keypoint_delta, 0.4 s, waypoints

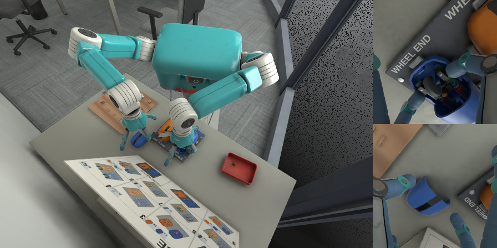R -165 606 343, 0 100 0, 79 0 -61, 62, tips 0 -38 123, 82 0 118, 0 38 123, -87 0 116. L -3 628 297, 0 100 1, -80 0 61, 38, tips 0 26 111, 92 0 112, 0 -26 110, -96 0 109. Base. Camera 644, 2 84 53, 100 -2 0

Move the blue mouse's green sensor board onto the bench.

R493478565497501502504501497t500500501i514500490m500501500r491500493 L500502500496500504503500498t500500500i504500496m500500501r501500501 B500500500
